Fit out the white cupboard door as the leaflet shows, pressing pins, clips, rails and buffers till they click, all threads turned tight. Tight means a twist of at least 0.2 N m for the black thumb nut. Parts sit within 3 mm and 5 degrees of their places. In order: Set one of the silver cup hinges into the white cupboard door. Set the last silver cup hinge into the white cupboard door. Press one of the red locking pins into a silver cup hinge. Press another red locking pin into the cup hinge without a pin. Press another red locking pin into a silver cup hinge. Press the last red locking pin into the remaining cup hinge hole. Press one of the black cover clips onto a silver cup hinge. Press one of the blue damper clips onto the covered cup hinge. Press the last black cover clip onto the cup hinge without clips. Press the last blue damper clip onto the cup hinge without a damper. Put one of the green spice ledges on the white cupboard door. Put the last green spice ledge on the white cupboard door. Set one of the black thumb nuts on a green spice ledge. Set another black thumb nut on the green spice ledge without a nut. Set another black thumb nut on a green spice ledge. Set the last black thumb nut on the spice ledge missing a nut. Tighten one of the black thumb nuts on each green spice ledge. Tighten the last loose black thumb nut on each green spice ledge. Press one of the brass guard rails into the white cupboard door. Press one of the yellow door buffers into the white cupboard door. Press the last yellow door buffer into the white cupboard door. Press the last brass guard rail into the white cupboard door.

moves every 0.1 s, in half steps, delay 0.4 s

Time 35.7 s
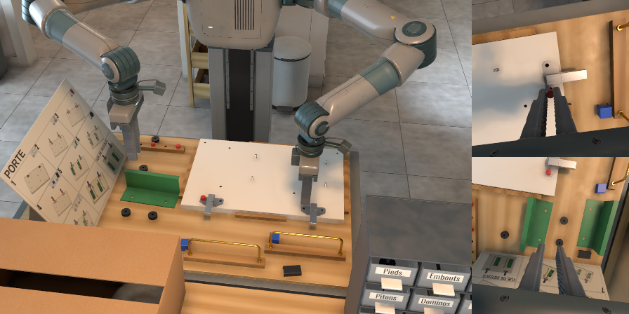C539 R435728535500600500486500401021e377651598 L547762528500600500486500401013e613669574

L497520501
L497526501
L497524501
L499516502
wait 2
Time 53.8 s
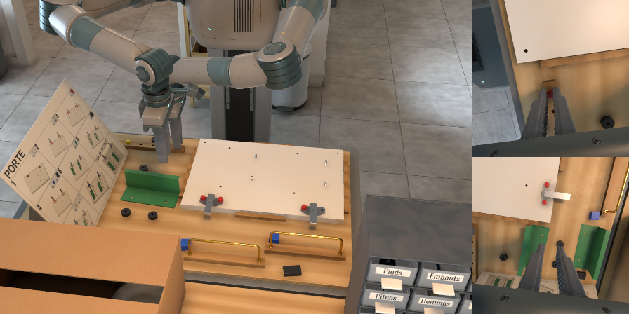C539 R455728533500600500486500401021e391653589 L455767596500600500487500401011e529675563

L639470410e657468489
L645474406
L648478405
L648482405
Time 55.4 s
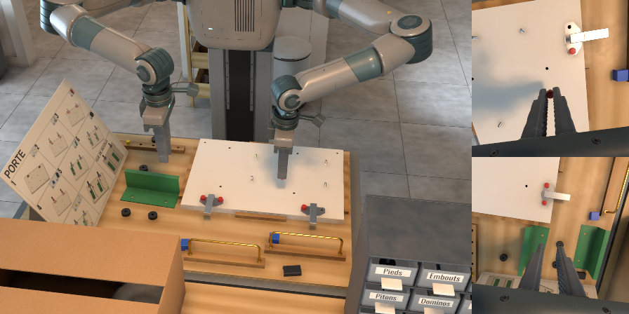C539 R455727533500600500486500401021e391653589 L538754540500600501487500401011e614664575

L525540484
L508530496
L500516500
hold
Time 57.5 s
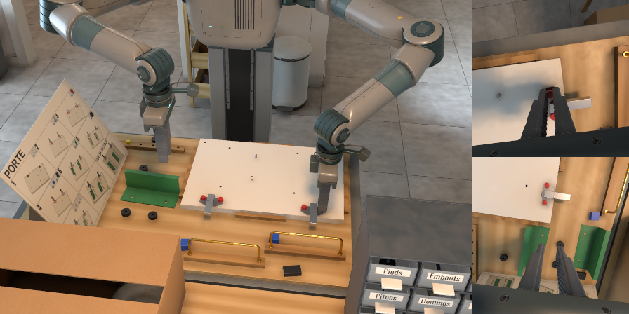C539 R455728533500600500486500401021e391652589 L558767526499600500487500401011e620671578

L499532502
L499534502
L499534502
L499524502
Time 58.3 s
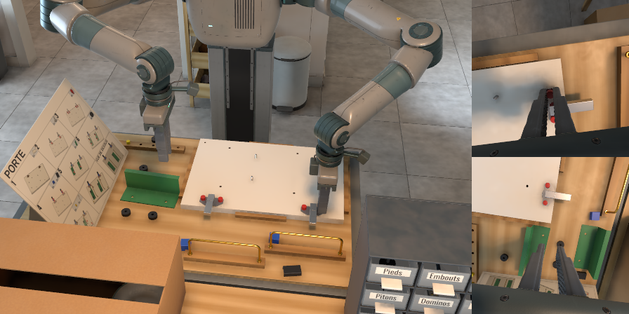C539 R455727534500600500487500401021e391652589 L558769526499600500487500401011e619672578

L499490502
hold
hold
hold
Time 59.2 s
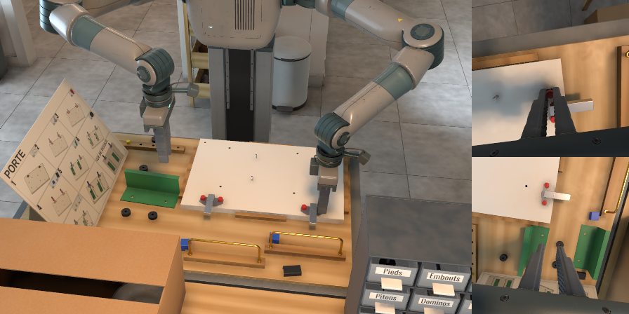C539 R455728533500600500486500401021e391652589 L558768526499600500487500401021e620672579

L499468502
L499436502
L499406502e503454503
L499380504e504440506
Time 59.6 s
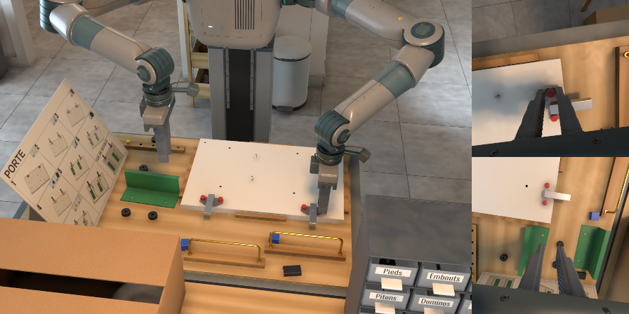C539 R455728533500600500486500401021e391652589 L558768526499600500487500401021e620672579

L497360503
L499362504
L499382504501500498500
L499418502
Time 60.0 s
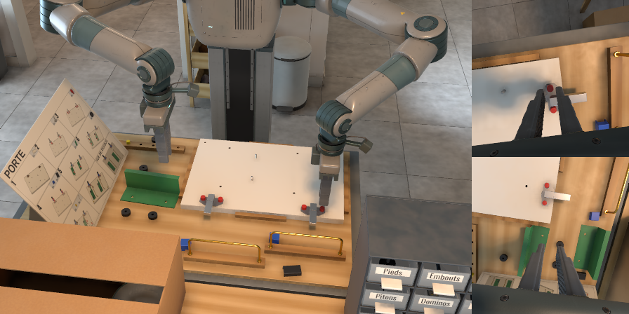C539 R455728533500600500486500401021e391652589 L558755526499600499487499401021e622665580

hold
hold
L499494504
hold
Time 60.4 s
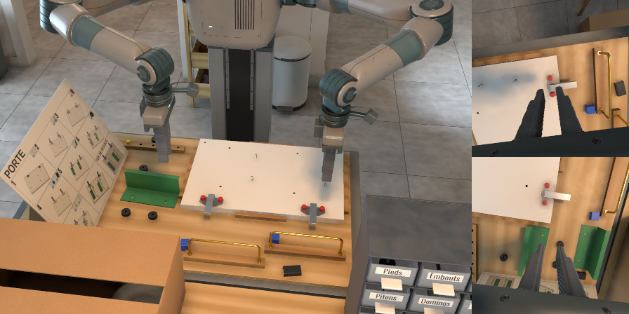C539 R455728533500600500486500401021e391652589 L558735526500600499487499401021e623656582

hold
hold
hold
L497498501
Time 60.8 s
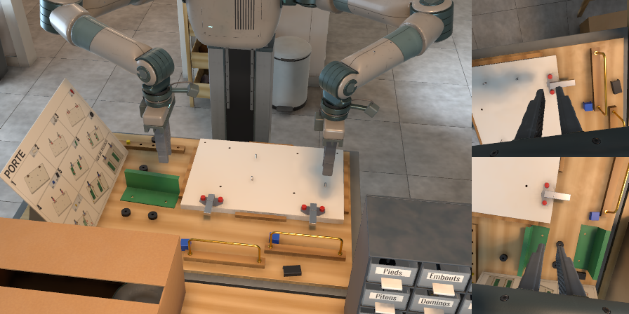C539 R455728533500600500486500401021e391652589 L558733526500600500487500401021e623655582

L495498502
hold
hold
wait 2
R499502502 L499502502
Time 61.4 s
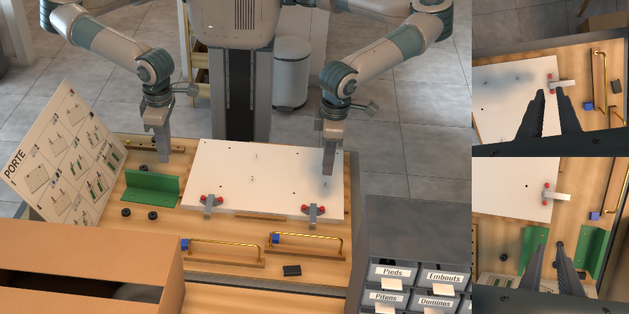C539 R455728533500600500486500401021e391652589 L558733526500600500487500401021e622655582

R499512502e506518496 L499512502e491512495
R499530504e506536496 L499530502e491530495
R499550504e505554498 L497548503e493548495
R499562502e506564496 L497562501e494562494
R499566502e504566495 L497564501500500500500e494564494
R499558502e504560495 L499558502e496560494
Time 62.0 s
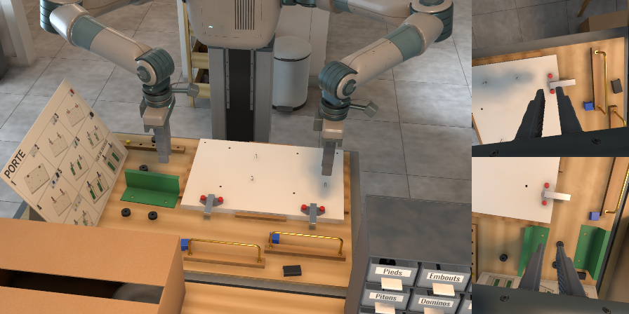C539 R455729533500600500486500401021e391654589 L558734526500600500487500401021e622657582

R499548504e503552497 L499546504e495550496
R497544503e505552498 L499544504e495550496
R497544503e505554498 L499544504e495552496
R497538501e505550498 L499538502e495550496
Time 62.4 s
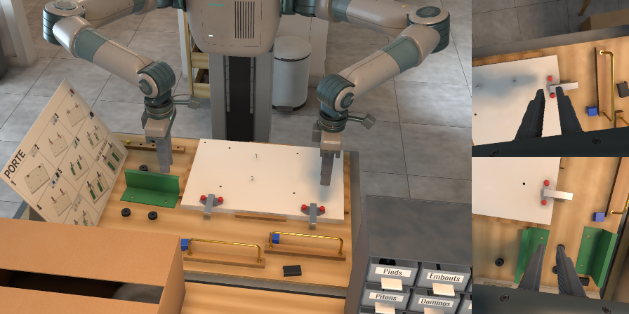C539 R455739533500600500486500401021e391664589 L558744526500600500487500401021e622666581

Re505534498
R499508502 L499508502
hold
hold
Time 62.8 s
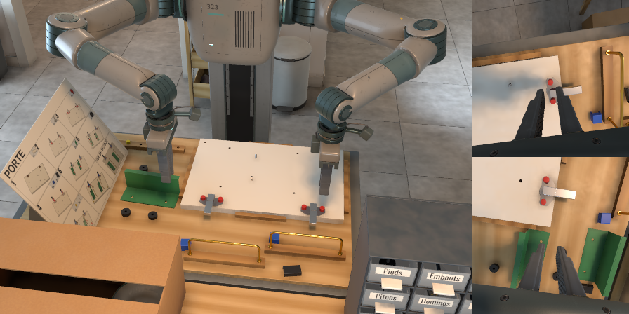C539 R455747533500600500487500401021e391671589 L558752526500600500487500401021e622674581

hold
hold
L491492484501498503500
L479486465501494504506
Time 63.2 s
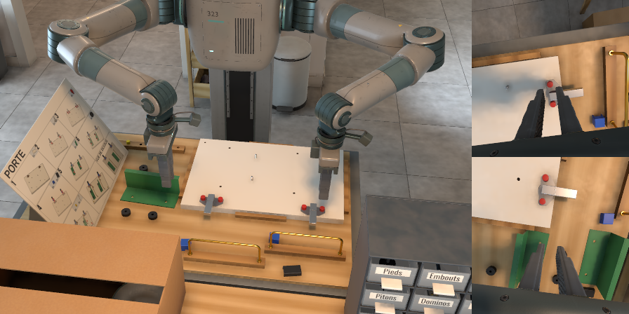C539 R455749533500600500487500401021e391673589 L558754526500600500487500401021e622676582

L463476431499492508500
L450470403499490508511
L439468380498488510500
L434472367498488510506e374504431
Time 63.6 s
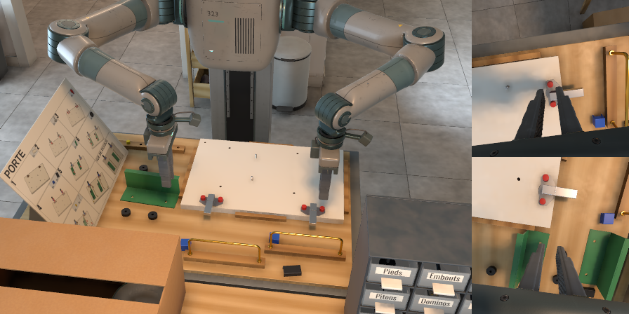C539 R455749533500600500486500401021e391673589 L557754525499600500487500401021e621676580

L432482366498488510500
L435494370498488510500
L441512383498488510500
L450528399497490509500
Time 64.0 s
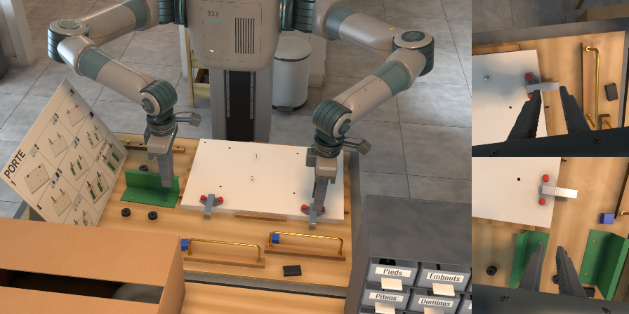C539 R455749533500600500486500401021e391673589 L550750509494600501493500400040e607677572

L459548419497492508500
L470570442498492506500
L480582463
L490582481497496501500
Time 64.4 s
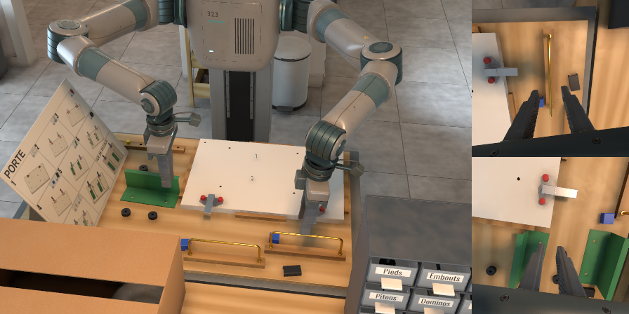C539 R455749533500600500486500401021e391673589 L539750488488599501500501400040e583681563

L496564492
L502538501
hold
hold
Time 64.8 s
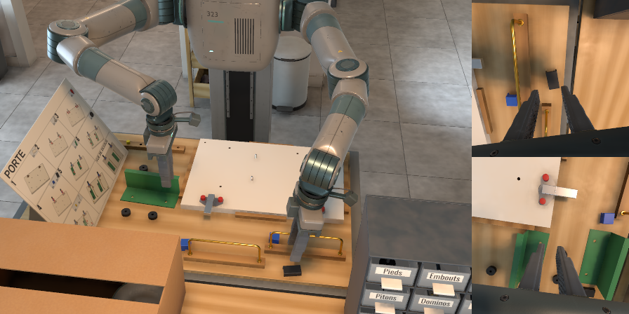C539 R455749533500600500486500401021e391673589 L534761478485599501504501400040e568691559

hold
hold
hold
hold
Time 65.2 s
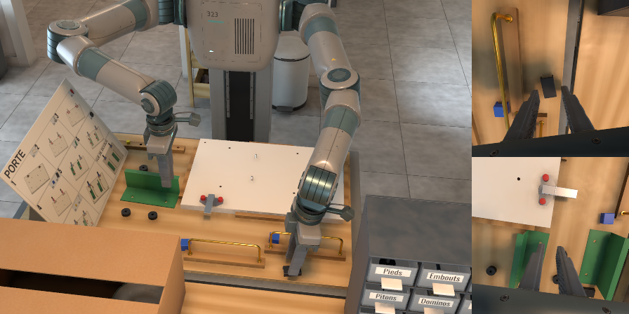C539 R455749533500600500486500401021e391673589 L534767477485599500504501400040e567693559

L501496509
hold
hold
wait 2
L502508507499500502500
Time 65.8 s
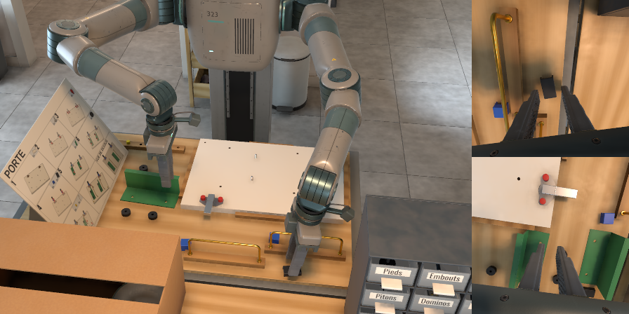C539 R455749533500600500486500401021e391673589 L534768477485599500504500400040e568693559

L504520508499498502500
L504530508
L500530506
L498522506
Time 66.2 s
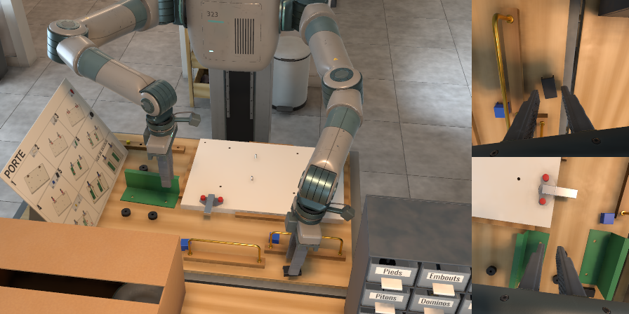C539 R455749533500600500486500401021e391673589 L534768477485599500504500400040e569693560

hold
hold
hold
hold
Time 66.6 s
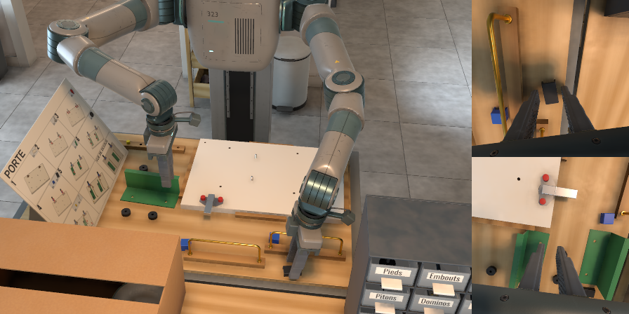C539 R455749533500600500486500401021e391673589 L534773477484599499505500400040e570696560

L501498504500500500460
hold
hold
hold
L498486506
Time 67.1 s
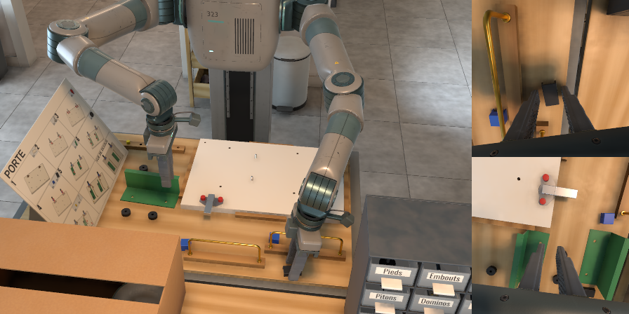C539 R455749533500600500486500401021e391673589 L534773477484599499505500400035e570696560

L496468505500498500500
L490440509500490500500
L483410517501480498500
L485392531501464496500
L493388549501448496500
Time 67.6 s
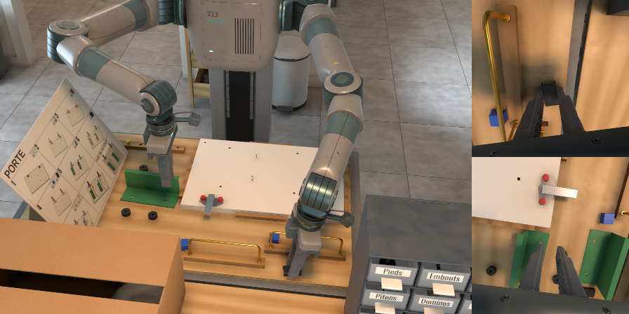C539 R455749533500600500486500401021e391673589 L534773477484599500505500400024e570696560

L508404567501434496500e588416526
L527430584501422496500e602416535
L541458598503412497500
L556488608503404499500
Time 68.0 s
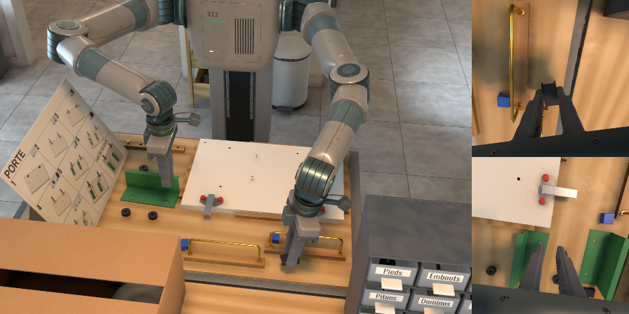C539 R455749533500600500486500401021e391673589 L532759480486599498518500402024e577685561

L565512613500400500500
L570534611497398501500
L570548606497398503500
L557552583497412503500
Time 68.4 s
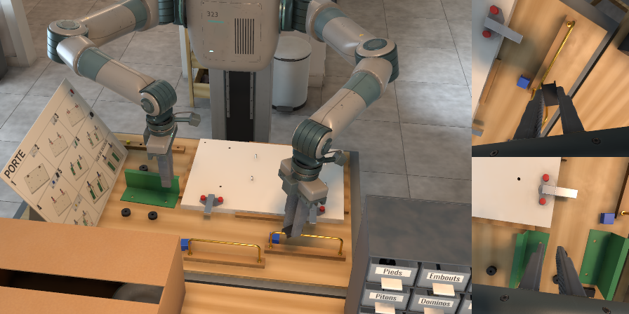C539 R455749533500600500486500401021e391673589 L536748493490599492559499419024e596672568

L537550556499434504500
L518534528499460502500
L506520513
hold
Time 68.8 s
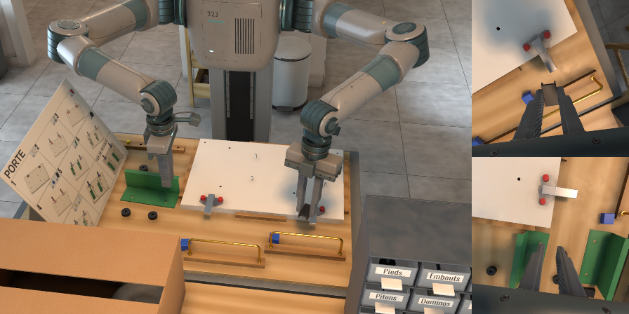C539 R455749533500600500486500401021e391673589 L547753510496599486593499464024e614670577

hold
hold
hold
hold
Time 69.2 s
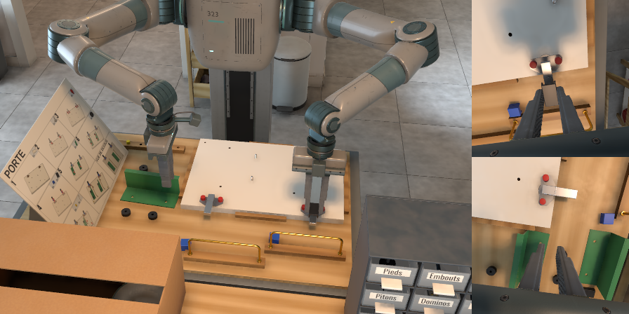C539 R455749533500600500486500401021e391673589 L551759515498599485599500486024e616671578

hold
L498498499
L496498499
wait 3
L499508502
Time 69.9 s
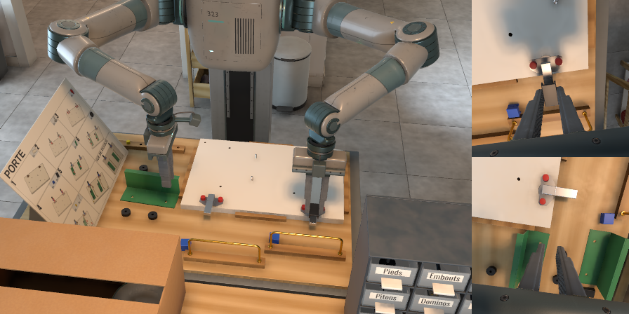C539 R455749533500600500486500401021e391673589 L551759515498599485599500487024e616671578

L499520502
L501528503
L499524502e494512494
L499514502497500501500e495504496
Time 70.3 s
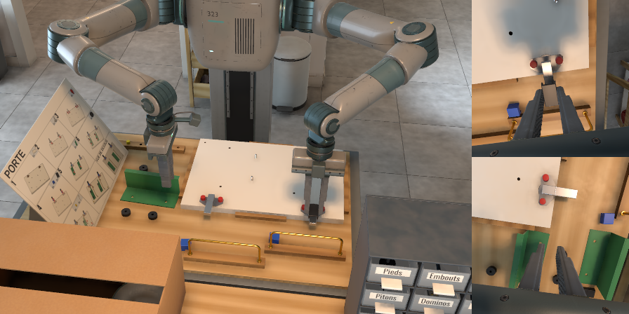C539 R455749533500600500486500401021e391673589 L551759514498599484599500487024e616671578

hold
L499500504
hold
hold
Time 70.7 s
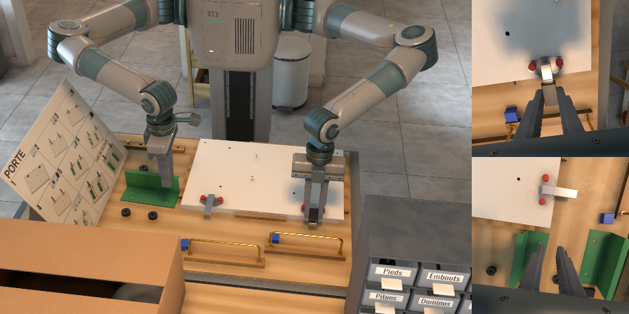C539 R455749533500600500486500401021e391673589 L551764514498599484599500486024e615673577

hold
L499508502
L499518502
L500526500
L498530499
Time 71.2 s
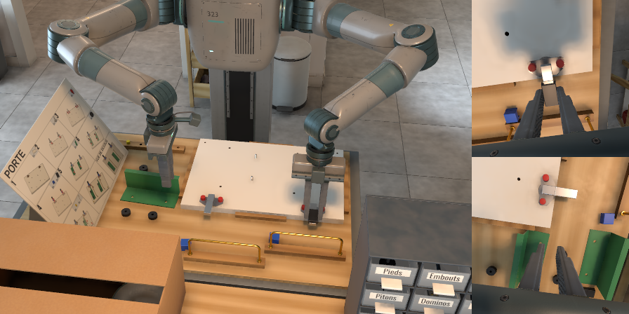C539 R455749533500600500486500401021e391673589 L551764515498599484599500486024e616673578

L500532500
L500530500
R501502498 L499520502
L499510502
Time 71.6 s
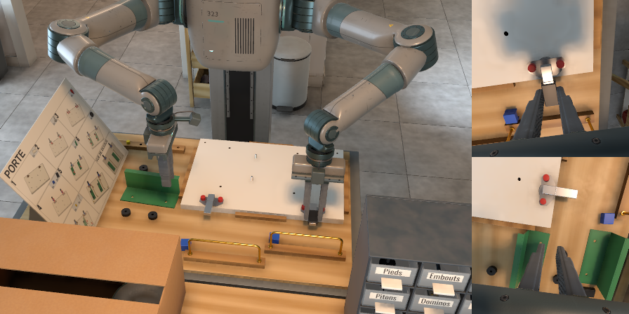C539 R455749533500600500487500401021e391673589 L551765514498598483599500487024e615674577

L499500502500500500500
L499492504
L499490504
hold
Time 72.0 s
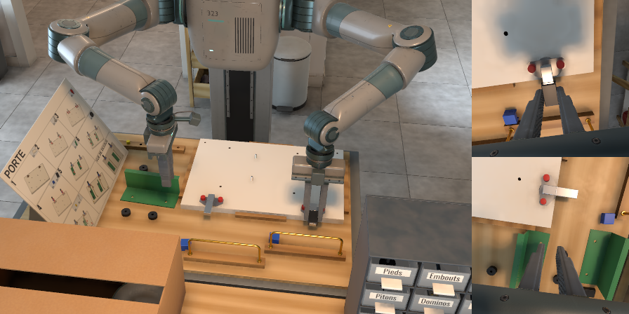C539 R455749533500600500487500401021e391674589 L551766514498599484599500487024e615674577

hold
L499490502500500500510
L499492502500500500508
hold
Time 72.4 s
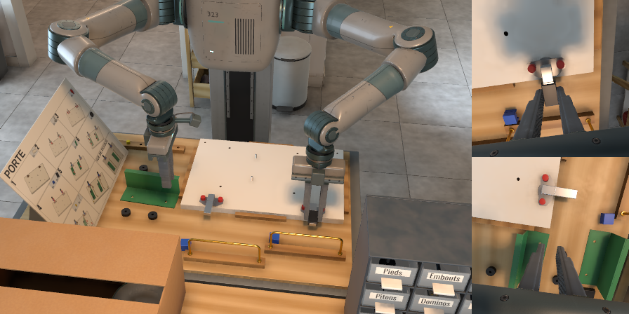C539 R455749533500600500486500401021e391674589 L551765514498599484599500487024e616674577

hold
hold
hold
L499496504
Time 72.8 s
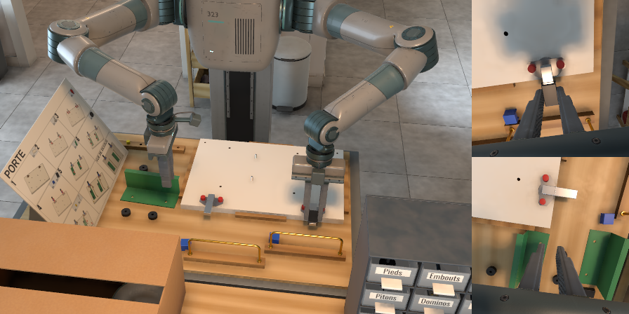C539 R455749533500600500486500401021e391673589 L551765515498599483599500487024e616674578

L499480504
L496462505
L483456500504500499500
L463464491507500498505
L429482472513500498500
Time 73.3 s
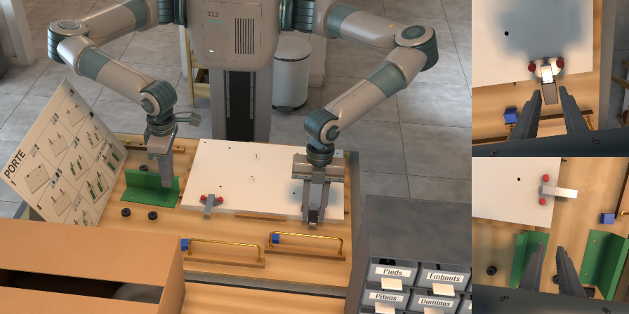C539 R455749533500600500486500401021e391673589 L551764514498599484599500487032e616673578

L397498456516500497503e373506433
L379516447518500496500
L379526447516500497500
L406536461513500498500
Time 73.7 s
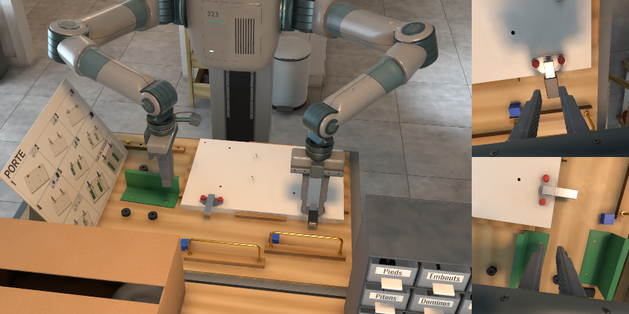C539 R455749533500600500486500401021e391673589 L548758514498599486599500487037e611671575

L441538476509498499500
L472526490
L490514498
hold
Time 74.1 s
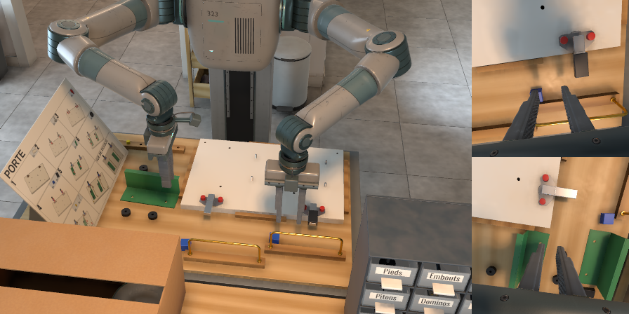C539 R455749533500600500486500401021e391673589 L529761505500600497599500487041e587675564

hold
hold
hold
hold
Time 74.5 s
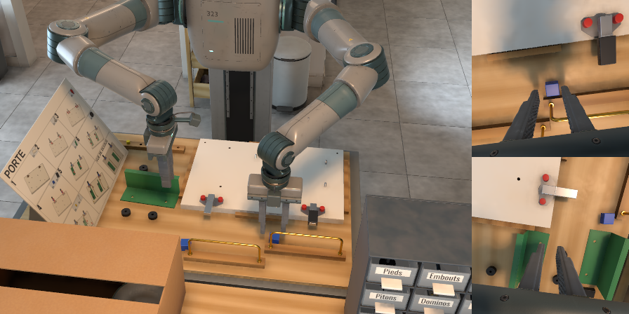C539 R455749533500600500487500401021e391673589 L524766503500600500599500488041e582678563

hold
L502498501
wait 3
L505502504500502500500
L508508503502504501500
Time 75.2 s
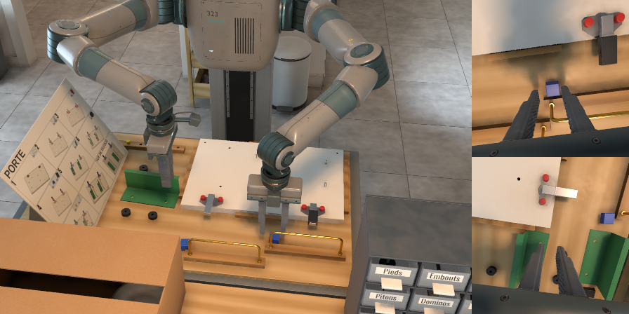C539 R455749533500600500486500401021e391673589 L524766503500600499599500488041e582678563

L508520503
L506528502
L501522503
hold
L499502502
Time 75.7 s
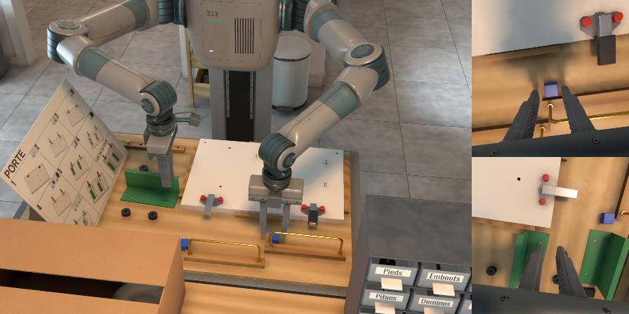C539 R455749533500600500486500401021e391673589 L525767503500600500599500486041e583679563

hold
hold
L501498503500500500460
hold
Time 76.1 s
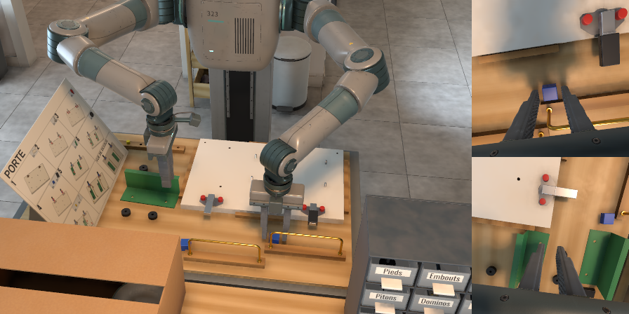C539 R455749533500600500486500401021e391673589 L525770503500600500599500486041e583681562

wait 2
R493498495499522502503 L501486503500506500500
R485500482499558502500 L502468505498516499500
R469504463500596500511 L514446514498538499500
R452508446500620500500 L534430529498568499500
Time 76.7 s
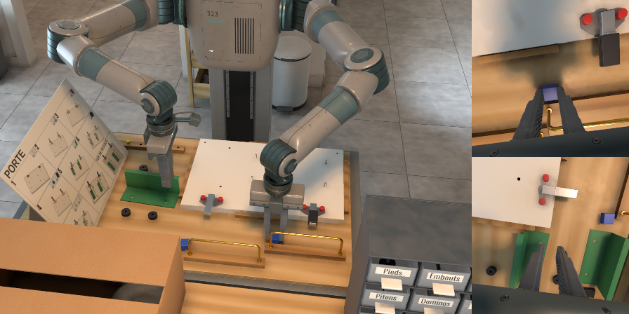C539 R455749533500600500486500401021e391673589 L525770503500600501599500486025e583681562

R429516432500632500507 L558424547500596500500
R409528422500636500500 L577430562502614501500e593464538
R389540419499632502500 L587440572502624501500
R372552419499620502500 L590452575503628499500
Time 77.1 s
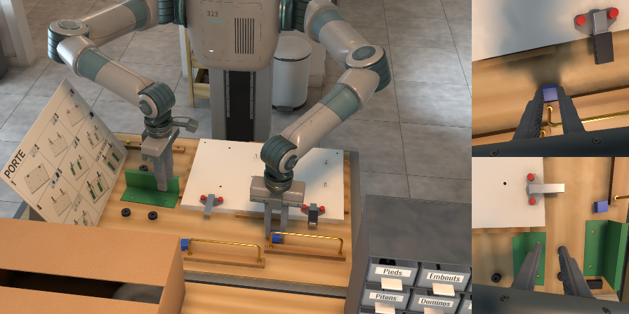C539 R452750529500600500454500411032e391673589 L526765504500600500596500474025e586677564

R367556428497598501500 L586468574501626498500
R368560441497574501500 L578486567501620498500
R390554458497550501500 L560508552503602499500
R420546473499530502500 L538526535503576499500
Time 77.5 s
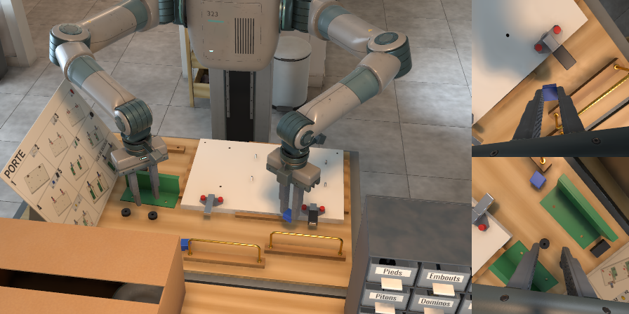C539 R437755516500600501406501467039e392678588 L538754513500600499562500421025e604672571

R454532485499516502500 L520530520503548499500
R477516494 L509522510
R492504499497502501500
hold
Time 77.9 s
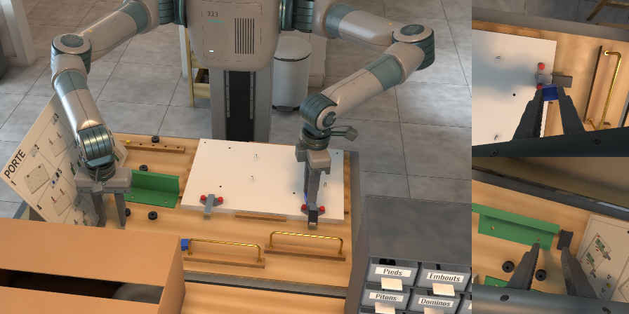C539 R417764507501600501400501509039e391685587 L550753523500600499501499400025e616674578

R499498504
hold
hold
hold
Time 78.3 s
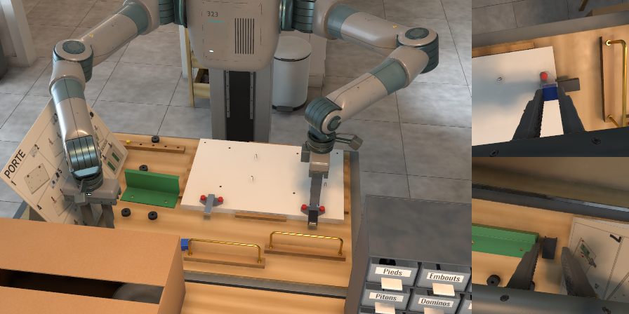C539 R413767505500600501401500513039e391687587 L552756524500600500486500401025e617675578

R499498504
R497498503
hold
hold
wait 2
